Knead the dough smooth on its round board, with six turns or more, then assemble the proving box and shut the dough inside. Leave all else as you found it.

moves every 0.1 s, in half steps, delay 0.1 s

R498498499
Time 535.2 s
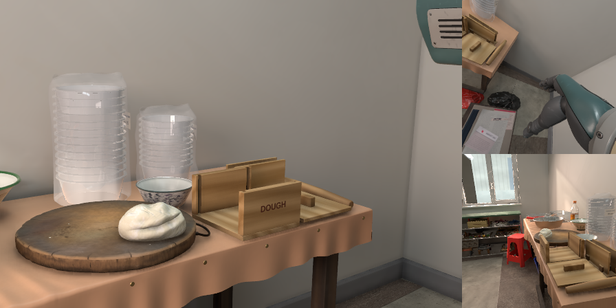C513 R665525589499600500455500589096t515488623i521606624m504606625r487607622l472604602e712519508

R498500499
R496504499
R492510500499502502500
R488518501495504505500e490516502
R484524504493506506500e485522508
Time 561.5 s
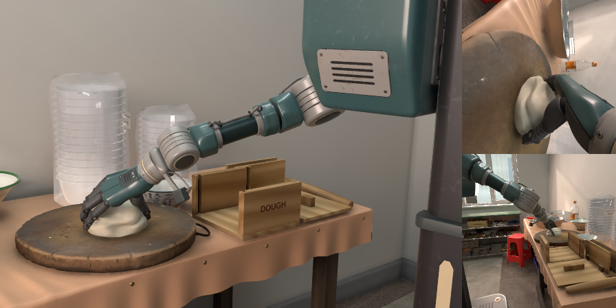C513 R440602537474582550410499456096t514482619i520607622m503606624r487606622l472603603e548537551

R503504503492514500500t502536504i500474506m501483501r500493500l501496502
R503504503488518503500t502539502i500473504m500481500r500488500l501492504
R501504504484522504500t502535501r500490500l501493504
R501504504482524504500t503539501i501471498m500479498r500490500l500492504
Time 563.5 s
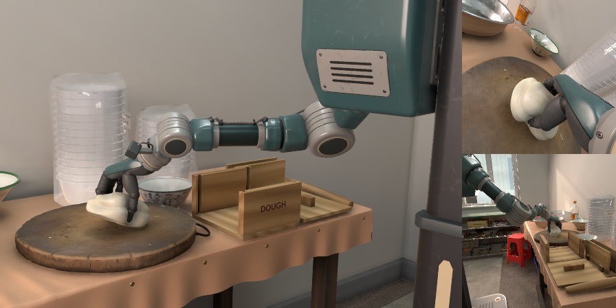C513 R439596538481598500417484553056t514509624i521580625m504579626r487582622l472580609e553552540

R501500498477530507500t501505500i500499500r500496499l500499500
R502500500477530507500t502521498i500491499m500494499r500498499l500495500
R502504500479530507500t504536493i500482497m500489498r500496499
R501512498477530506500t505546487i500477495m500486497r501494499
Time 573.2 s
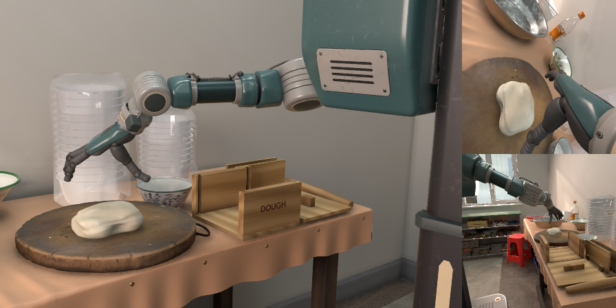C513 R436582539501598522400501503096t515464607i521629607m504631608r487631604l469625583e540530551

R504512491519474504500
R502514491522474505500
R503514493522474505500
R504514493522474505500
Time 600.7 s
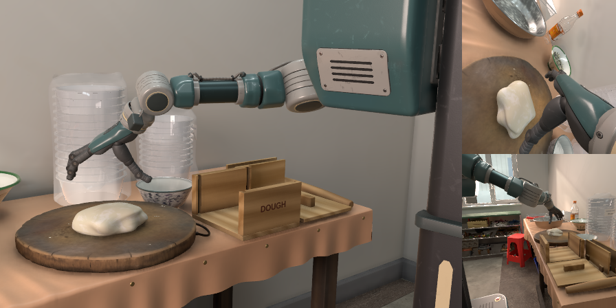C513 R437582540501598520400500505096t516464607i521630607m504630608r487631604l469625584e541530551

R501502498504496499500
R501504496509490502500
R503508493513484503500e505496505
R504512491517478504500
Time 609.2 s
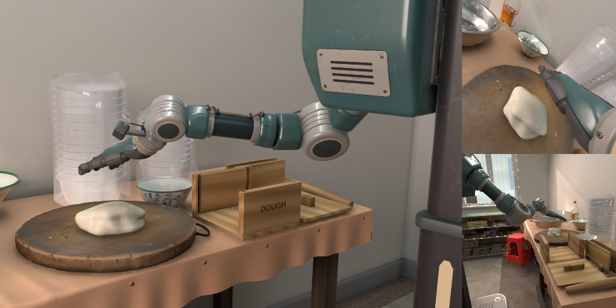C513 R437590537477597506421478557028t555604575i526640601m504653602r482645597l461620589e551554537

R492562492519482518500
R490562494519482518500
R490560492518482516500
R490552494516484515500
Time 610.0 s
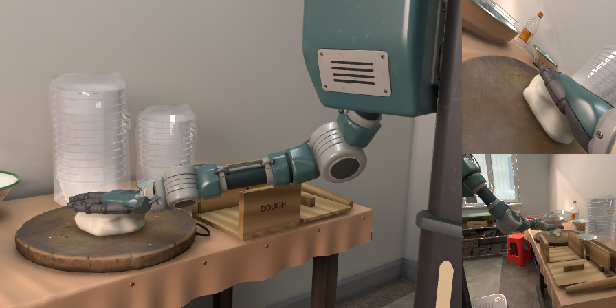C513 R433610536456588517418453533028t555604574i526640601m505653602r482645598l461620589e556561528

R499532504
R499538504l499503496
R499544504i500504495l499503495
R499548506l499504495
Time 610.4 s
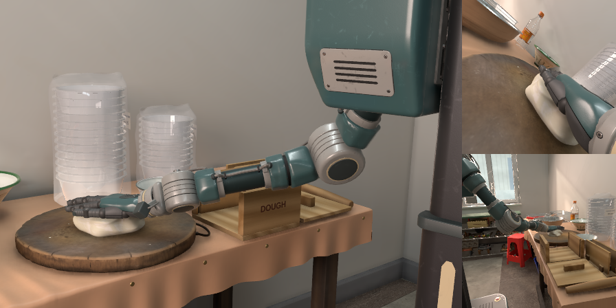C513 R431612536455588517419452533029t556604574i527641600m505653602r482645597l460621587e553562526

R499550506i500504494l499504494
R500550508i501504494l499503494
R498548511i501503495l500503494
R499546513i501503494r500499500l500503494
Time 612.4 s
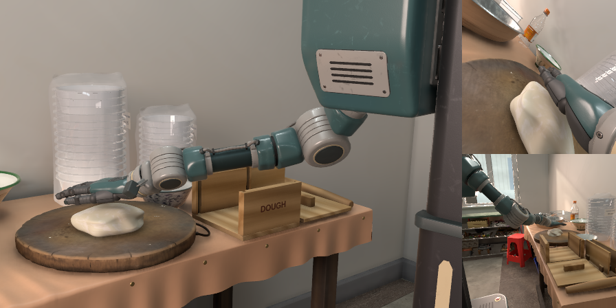C513 R428602539466593517412463528029t554604575i527643597m504651605r482645598l460624583e549555534

R516440498505484468500
R516444500505482468500
R516448498503482469500
R516450498503484470500
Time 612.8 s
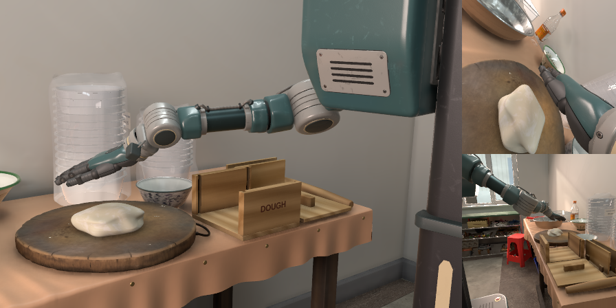C513 R434589539489598519402486514030t555604575i527644597m504653602r482645598l460622585e544537548

R514456497502486475500
R510466498501490479500
R505480497501494487500
hold
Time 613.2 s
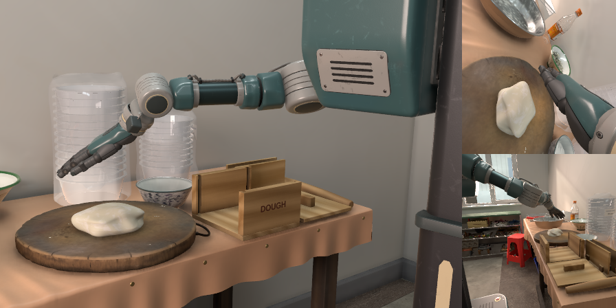C513 R436582540502598520400501506030t555604575i527644597m504653602r482645598l460622585e541530551

hold
R500500498
hold
Rt512493502i499498502m500499501
Rt529467515i497494505m500495503r501498501l501500500
Rt525433531i495490508m500490505r502497502l503501500
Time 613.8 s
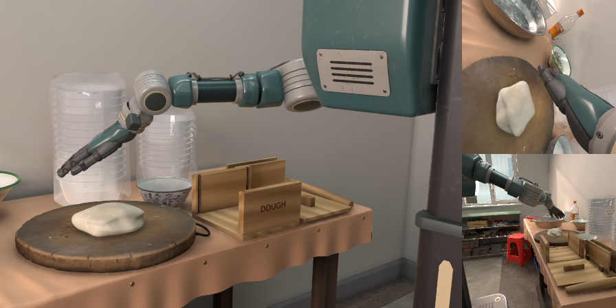C513 R436582540502598520400501505036t567596578i526641599m504652604r482644598l460622585e540530551

Rt494404538i495491506m500484504r504491505l507501500
Rt448396524i497492505m500486502r504491504l508502499
Rt435421504
Rt452457493m500494500r501496501l503501499
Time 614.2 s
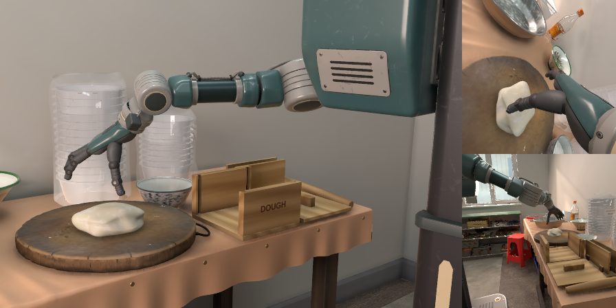C513 R436582540502598520400501505096t551494618i521631606m504635608r487635603l467625584e540530551

Rt477481489r501497501
Rt494493493
Rt495497496
R501502496504494501500t498499499
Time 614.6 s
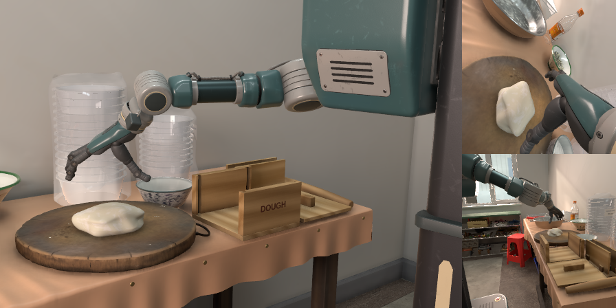C513 R436582540502598520400501505096t517464607i521630607m504631608r488631604l469625583e540530551

R503506495511486504500
R504510493515480505500
R504512491519474504500
R504514491521472503500e508496506
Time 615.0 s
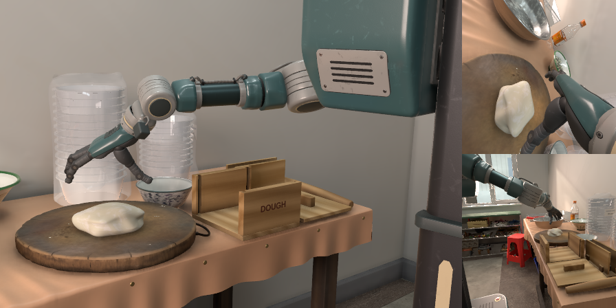C513 R437583539497596529400499494096t515464607i521630607m504631608r488631604l469625583e542530552

R502514491522472505500e508494508
R502514491522472505500
R504516493519474504500
R506520492519474504500
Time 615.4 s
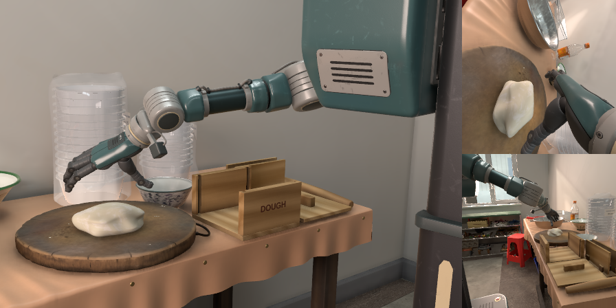C513 R437586538486590542404498472096t515464607i521630607m504631608r488631604l469625583e544530553

R506528492520474506500
R504546493515480505500
R503564495511488502500t500502502i500497502m500497502r500497502l501499502
R501562496t500508507i500492507m500492507r500492507l502494507
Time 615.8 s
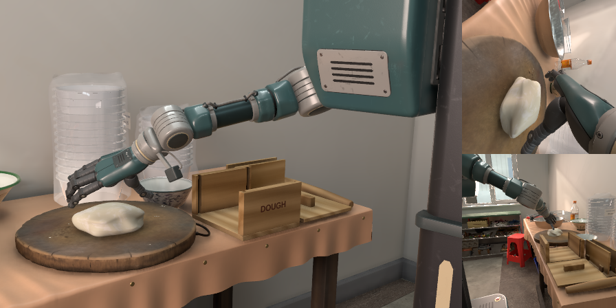C513 R438594538476583550410500457096t515464607i521630607m504630608r488631604l469625583e546532553

R501548496502498500500t500512510i500488510m500488510r500488510l503491510
R501528498i500489509m500488509r500489509l502491509
Rt502510507i500487509m500486509r500488508l501490509
Rt503501502i500486508m500485508r500488508l500489509
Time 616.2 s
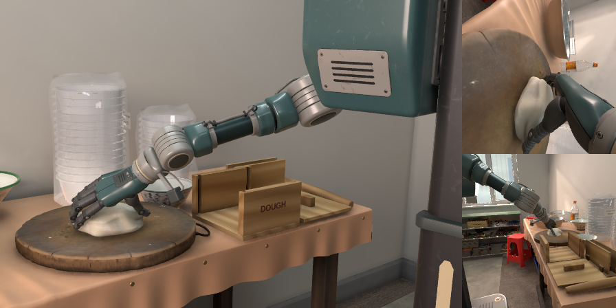C513 R437602537474582551411500455096t512471613i521618617m504620618r488619615l472614595e546537550

Rt503496496i500485508m500485508r500487507l500489508
Rt502496495i500484506m500485505r500487505l500490506
R505510505500502498500i500484504m501498499r500486503l501490505
Rt501502501i500492502m501497500r500493501l500498501
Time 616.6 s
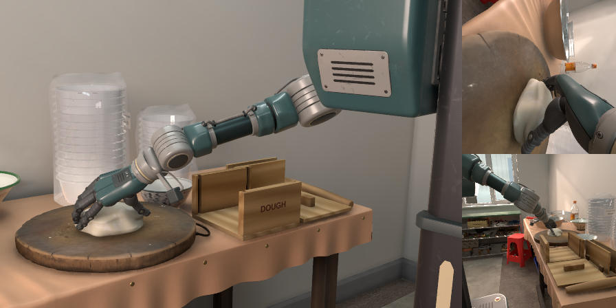C513 R436602536473582550411499454096t514465609i520608623m503611624r487609620l472602603e546537550

Rt501513508i500493502m501495501
Rt502525514i500485504m501488503r501493502
Rt503536515i500477505m501485503r501490502
Rt503536511i500476505m501484503l500499501
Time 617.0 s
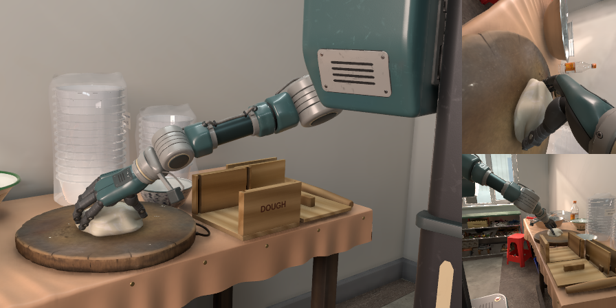C513 R437602536473582550411499454096t514476616i520604624m504608623r487606621l472601604e546537550

Rt503537507i500476503m500484502l501496502
R504512507498508499500t502538505i500474500m500482501r501493501l501493504
R504512509492514500500t501538503m500483500l501492503
R504510509488518501500t502537502i500478499r500494501l500494503
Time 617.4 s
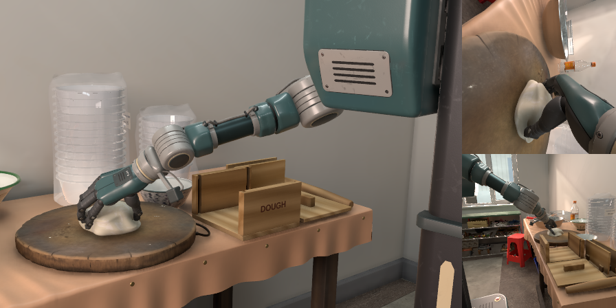C513 R437601536474583550410497457089t513490622i520590627m504597625r487600622l472597606e546538549

R502508508484522502500t503537501i500480498m500486499r500494501l500495502
R501506506482524504500t504538502i500474496m500480498l500496502
R501506506482524504500t505543502m500480498l500491501
R501504506482524504500t507543500i500476495m500480498l500489501
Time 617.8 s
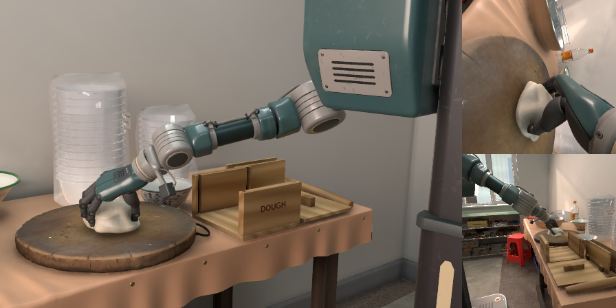C513 R437601537479588543405491472073t509498624i521581626m504590625r488597622l472590609e548541548

R503504503482524504500t508543498i499478495m500482498r500496500l500490500
R503502503481524507500e506512492
R503500503481524507500t509539496r500496500
R503496503479526507500i500482496r500495500l500497500
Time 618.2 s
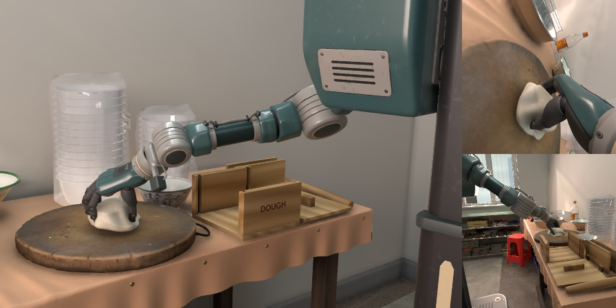C513 R438600538484593534401486491058t506506625i520575625m505583625r488595622l472580609e549543546

R502494500475530508500t510537495i500482496m500486497l500496500
R502490500476532510500i500481495m500486497r499495500
R504488499476532510500t509534494m500486497r499495500l501496500
R504488499476532510500t509533493i500481495m499485497r499495500l501495500
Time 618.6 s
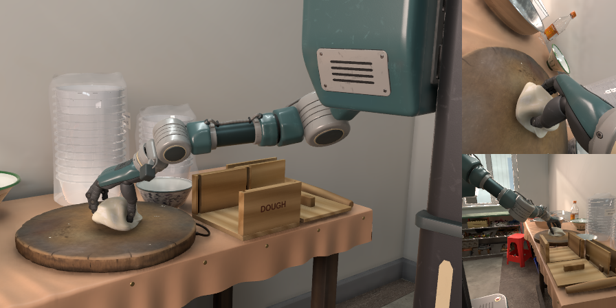C513 R438599538485596523402482512051t508512625i521573625m505581625r488592622l472579609e550546544

R504486499477532507500t508533493i500481495m499485497r499495500l501494500
R503486497477532507500t507534491i500478494m500483496r500494500l500491500
R503486497475532508500t506533491i499477494m500481497l500489500
R504492499475530508500t505526494i499483497m500486498r500495500l500493500
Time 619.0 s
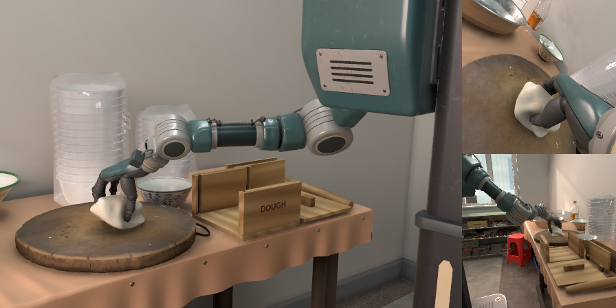C513 R438597538483598509409481537043t512516625i521570625m505577625r488589622l472575609e552550541

R504496499477532507500t504512498i500497500m499495499r499493500l501501500
R504500499477532507500t503502500i501508501m500502500r499491500l501507500
R504500499475532508500r499489500l501505500e501512487
R506504499475532508500t503508500i500504499m500499499r499488500l500504500
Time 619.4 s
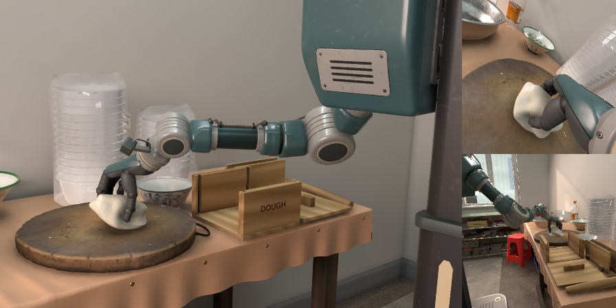C513 R439596538478597495422485561056t513508625i521577626m504581626r488587622l473579609e553554537

R506506501475532506500t503512500i500493499m500495499r500499500l500497500
R506514499475532506500t504525497i499484498m500491498r500498500l499492500
R508524498475532506500t505540491i499477495m500487497r500496499
R510528498478528503500t506546487i499475493m500485496r499495500l498497500
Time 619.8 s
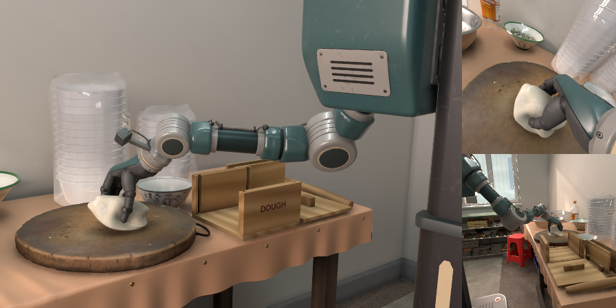C513 R438596538471595486436492576052t512511624i521574626m505580626r489589622l474578609e553557534

R510532498480522501500t506541488i499478494l498497501
R510528498485516499500t505523495i500491498m499497499r498501501l497503500
Rt504490502i500517502m499516501r498510501l496516497
R510522498t504467499i500535498m499525501r498517499l497519495
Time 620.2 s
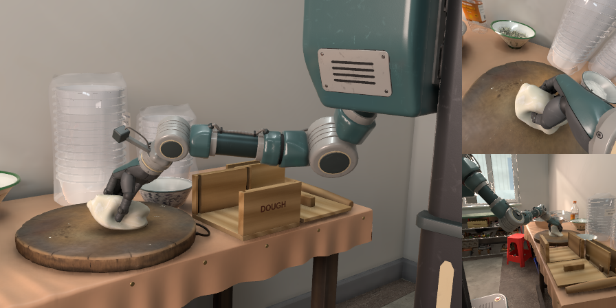C513 R438597538466592482445496584040t511521623i521572625m505579625r490590621l476583608e553559530

Rt504467498i500534496m499526499r498514499l496522492
R508518500t504468494i500527494m498524497r497513498l496516492
R509512502t501487496i500510497m497520495r495510499l497512493
R507490503499498494500t500497499i500501500m497514496r494507499l498505497
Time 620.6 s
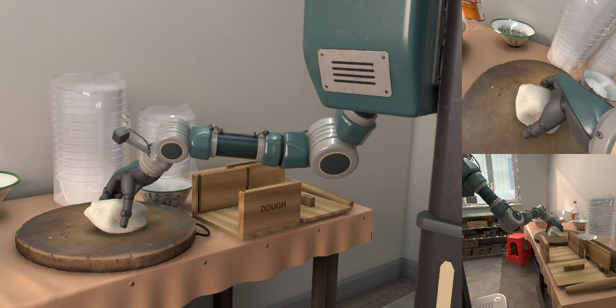C513 R438598538466592481446497584096t516482620i521612621m505612623r491611619l472609598e553560529

R505464503506490490500t499503501i500496501r493504500l500499501
R500448500513484487500m500497501r494502500l501496503
R497440497518480488500m501492502r498499500
R497446495520478487500m501492502r502496501e481468531
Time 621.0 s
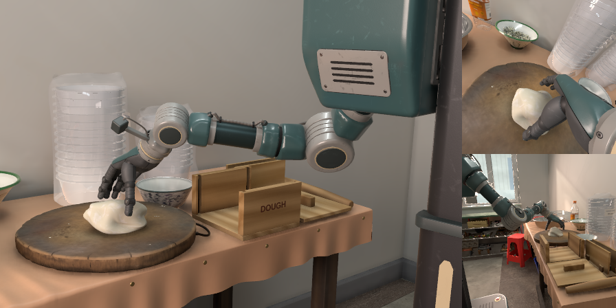C513 R439591539474596486438495579096t515484621i521608622m503616622r485615619l472608599e552557533

R499456494522478487500r503496501
R497466495520480487500m500498501r502497501
R497474497514484490500
R499484496507490494500
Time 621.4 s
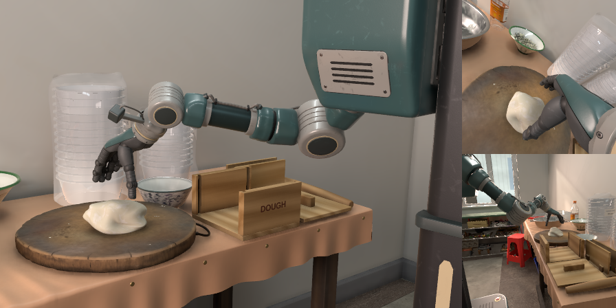C513 R439582538484599497426490567096t515485622i521608622m504610623r487611620l472607600e548551538

hold
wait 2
Rt503502501i500502499
Rt529518503i501510496m500507499r500502499
Rt555550493i503518490m500517496r499511495l498503498
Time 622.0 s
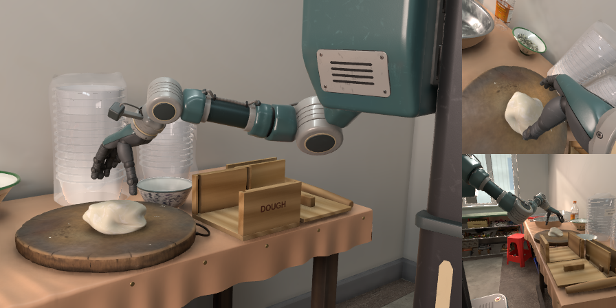C513 R439581538486599499424490565096t516485622i521609622m504610624r487610620l472607600e547550539

Rt557580473i504526482m501535486r497519492l494505496
Rt525593455i504525479m501533483r496523487l490512490
Rt491575459i503517485r496523483l490513487
Rt478544473i502508491m500510491
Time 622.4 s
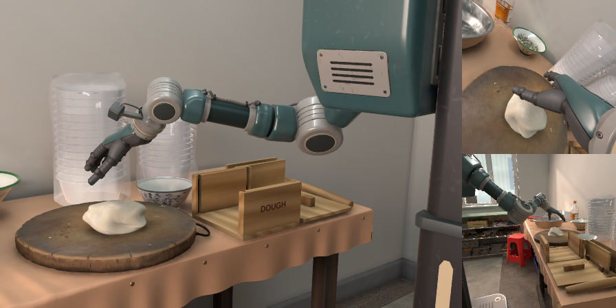C513 R439581538486599499424490565054t579573592i526638602m504646610r484632610l465616593e547550539

Rt482519490i501503497m500506494r499509491l497505493
Rt490506498r500504496
R499506496502498501500r500502498l499503496
R499524496508494506500t498501500
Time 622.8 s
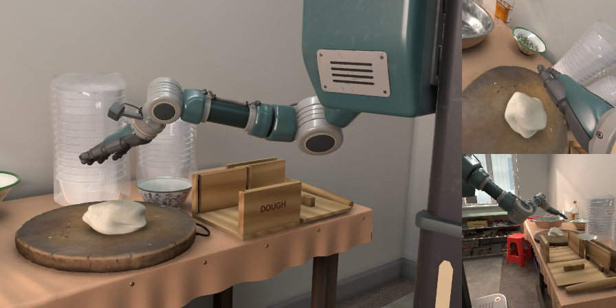C513 R439581538486599499424490565031t558603574i527644597m504653602r482644598l461621587e547550539

R499540496513490511500
R499552496516486515500l500501498
R497558497518482516500
R497562497518482516500
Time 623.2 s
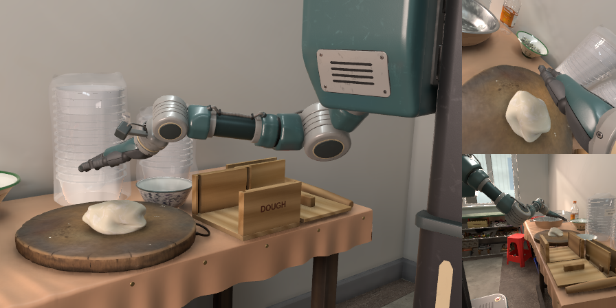C513 R438590538477597507421477556030t556604574i527644597m504654602r482645597l460622586e553554537

R495562497519482518500l499503497
R496560499519482518500
R496558499516482517500
R495550497513486513500l500500499
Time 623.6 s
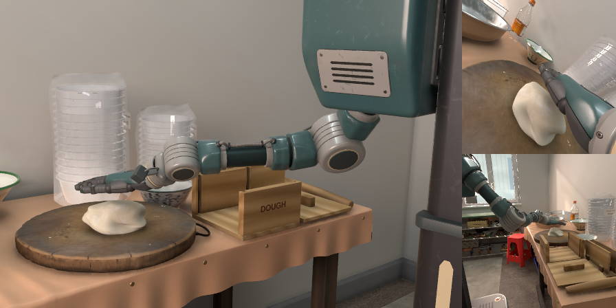C513 R436603539463592515418460541030t556604574i527644597m504654602r482645597l460624584e558559533

R498540499511490510500l500499501
R498530499
R497528503
R497532503
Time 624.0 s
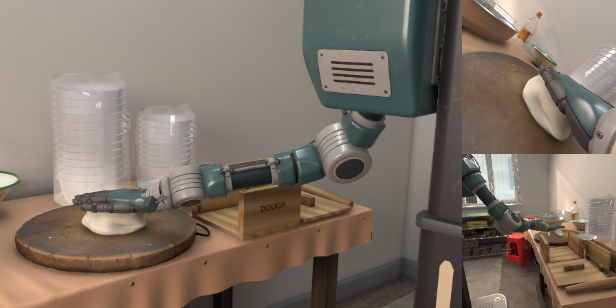C513 R435610538456588518418452533030t556604574i527644597m504654602r482645597l460623585e558562529

R499534502t499500501
R501540504
R501546506
R502550508t501499502m500499500
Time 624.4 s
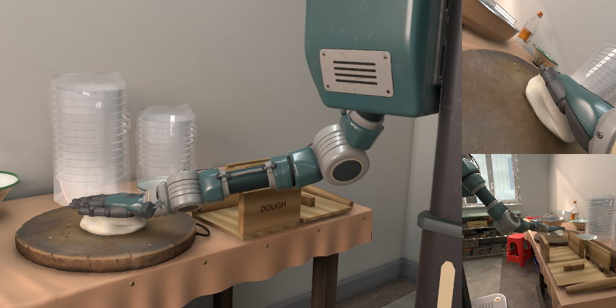C513 R433612538455588518419452533030t556604573i527644597m504654602r482645597l460623585e556562527

R502550508
R500548510t501498502r500499500l501499500
R500548510i500499500
R500548510t498499502
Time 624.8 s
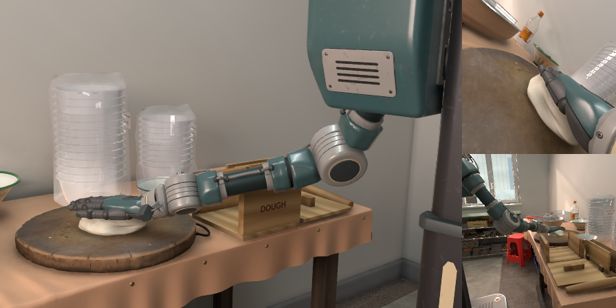C513 R432613538455587518419451532030t557604574i527644597m504653602r482645597l460623585e554562526

R499548513i500499499l500500501
R499546513r500500501
R499546513t499499503i500501500
R499546513i500499502
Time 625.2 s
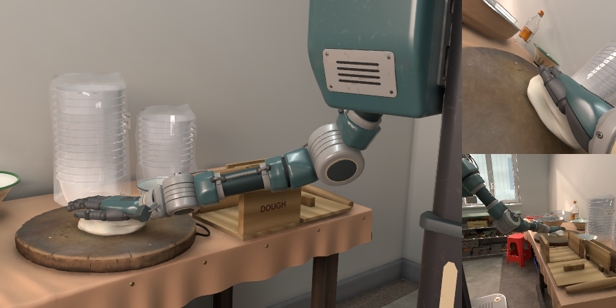C513 R431613539455587518419452532029t555604574i527643596m504653602r482645597l460623585e553562525

R499544513i500500501
hold
Rl500500499
Rm499500501
